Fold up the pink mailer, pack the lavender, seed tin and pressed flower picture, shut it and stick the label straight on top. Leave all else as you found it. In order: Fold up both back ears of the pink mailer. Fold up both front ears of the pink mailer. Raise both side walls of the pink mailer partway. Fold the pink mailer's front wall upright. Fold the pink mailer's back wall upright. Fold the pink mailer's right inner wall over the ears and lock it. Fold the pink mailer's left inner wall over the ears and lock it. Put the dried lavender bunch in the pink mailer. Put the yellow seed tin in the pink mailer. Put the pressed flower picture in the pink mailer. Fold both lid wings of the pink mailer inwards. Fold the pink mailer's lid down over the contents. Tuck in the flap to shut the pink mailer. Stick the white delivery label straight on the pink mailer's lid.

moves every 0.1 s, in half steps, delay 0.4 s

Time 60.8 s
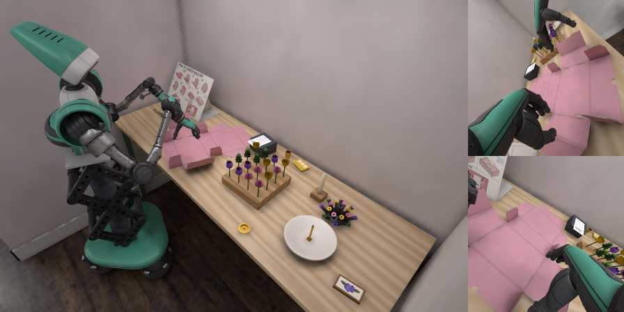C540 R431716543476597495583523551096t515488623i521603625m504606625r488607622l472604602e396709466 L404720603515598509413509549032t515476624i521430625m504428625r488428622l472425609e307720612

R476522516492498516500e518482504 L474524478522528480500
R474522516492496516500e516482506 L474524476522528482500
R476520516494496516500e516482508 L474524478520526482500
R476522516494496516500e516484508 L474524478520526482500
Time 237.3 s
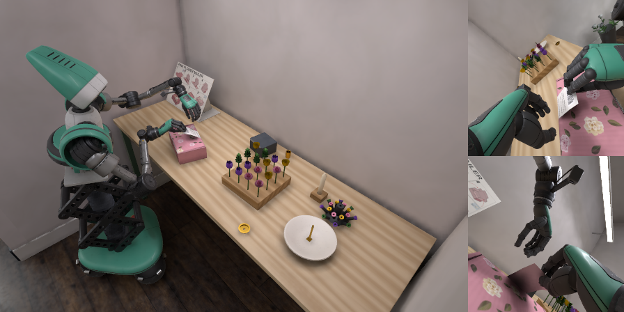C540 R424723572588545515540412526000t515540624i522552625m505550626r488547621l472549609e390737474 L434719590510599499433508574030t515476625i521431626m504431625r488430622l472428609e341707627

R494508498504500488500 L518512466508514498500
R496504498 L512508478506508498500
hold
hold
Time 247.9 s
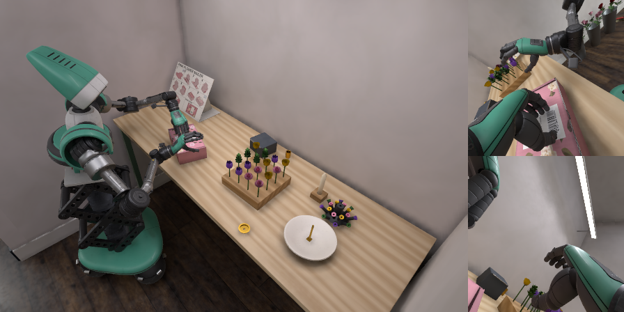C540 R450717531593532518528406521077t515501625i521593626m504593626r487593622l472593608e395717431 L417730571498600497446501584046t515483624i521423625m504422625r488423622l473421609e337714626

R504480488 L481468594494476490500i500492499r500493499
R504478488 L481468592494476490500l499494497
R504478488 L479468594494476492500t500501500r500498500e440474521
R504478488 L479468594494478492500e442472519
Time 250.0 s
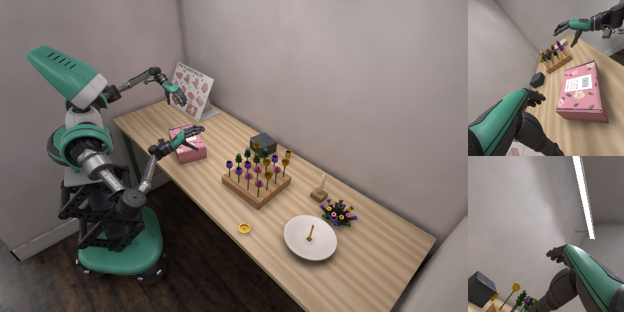C540 R452706525593532518528406521096t515488623i521606624m504606626r487607622l473602604e395711425 L408710619518598489418521554096t515512623i521394624m504394625r488393622l472395602e306703640

hold
hold
hold
hold
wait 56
done
